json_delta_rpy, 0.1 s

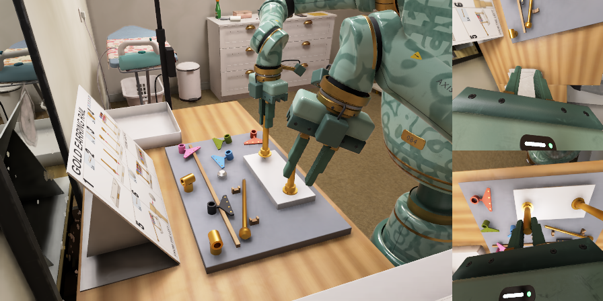R 368 -264 997, 0 0 -100, -14 99 0, 16. L 481 89 1085, 32 -11 -94, -83 45 -34, 27. Base. Camera 732 465 1387, -28 -81 -51, -94 34 -2

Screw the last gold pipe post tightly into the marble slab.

{"right": {"position": {"x": 0.4, "y": 0.2, "z": -1.5}, "grip": 0.08}}
